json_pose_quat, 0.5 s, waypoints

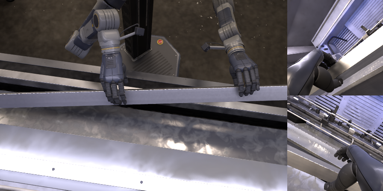R 427 -449 1173, 41 -4 -91, 71 -61 35, 79, tips 15 0 124, 21 94 125, 4 94 125, -12 94 122, -27 92 108. L 667 -125 1162, 78 -40 -48, -38 32 -87, 30, tips 16 -22 125, 22 -67 125, 5 -67 124, -13 -68 122, -27 -88 110. Camera 722 -597 1988, -28 22 -94, 60 80 1
{"right": {"position": [0.427, -0.449, 1.173], "rotation": [0.112, 0.878, 0.428, 0.180], "gripper": 0.079, "thumb": [0.015, 0.000, 0.124], "index": [0.021, 0.094, 0.125], "middle": [0.004, 0.094, 0.125], "ring": [-0.012, 0.094, 0.122], "little": [-0.027, 0.092, 0.108]}, "left": {"position": [0.667, -0.125, 1.162], "rotation": [0.289, -0.407, 0.759, -0.418], "gripper": 0.030, "thumb": [0.016, -0.022, 0.125], "index": [0.022, -0.067, 0.125], "middle": [0.005, -0.067, 0.124], "ring": [-0.013, -0.068, 0.122], "little": [-0.027, -0.088, 0.110]}}

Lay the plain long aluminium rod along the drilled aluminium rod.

{"right": {"position": [0.361, -0.537, 1.180], "rotation": [0.106, 0.878, 0.456, 0.101], "thumb": [0.015, -0.001, 0.125], "ring": [-0.012, 0.095, 0.122], "little": [-0.028, 0.095, 0.107]}, "left": {"position": [0.664, -0.125, 1.165], "rotation": [0.346, -0.360, 0.673, -0.545], "gripper": 0.015, "thumb": [0.020, -0.064, 0.107], "index": [0.020, -0.049, 0.119], "middle": [0.004, -0.061, 0.122], "ring": [-0.012, -0.063, 0.121], "little": [-0.028, -0.089, 0.110]}}
